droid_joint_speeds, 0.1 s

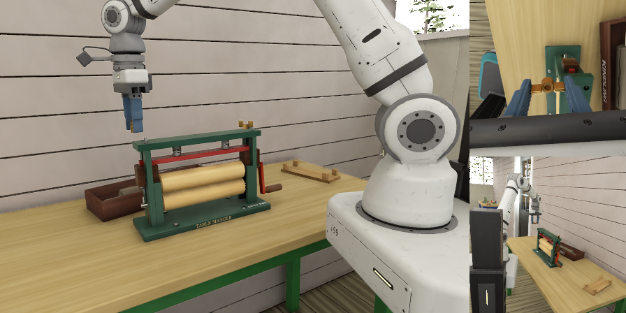R joints 27 26 90 0 63 -52, 558 -257 287, 0 0 -100, 41 -91 0, 44. Torso joints 511. Base. Camera 449 494 390, -15 -96 -24, -99 16 -2

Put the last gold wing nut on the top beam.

[0.20, 0.04, -0.07, 0.01, 0.04, -0.52, 0.69, -0.001, 0.000, 0.000, 0.00]
